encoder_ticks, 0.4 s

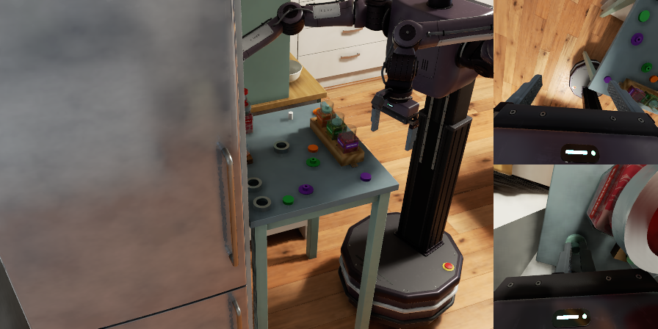R joints 88 43 -124 41 -64 25 88, 569 -503 900, 0 0 -100, -11 99 0, 12. L joints 145 33 -134 100 -75 41 145, 488 216 1195, 0 0 -100, 0 -100 0, 110. Torso joints 800. Base. Camera 1537 994 2058, -47 -65 -60, -80 60 -3
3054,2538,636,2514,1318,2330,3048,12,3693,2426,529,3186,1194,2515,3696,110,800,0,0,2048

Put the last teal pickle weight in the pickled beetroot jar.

3176,2587,654,2604,1208,2290,3034,0,3693,2427,529,3186,1194,2515,3696,110,800,0,0,2048
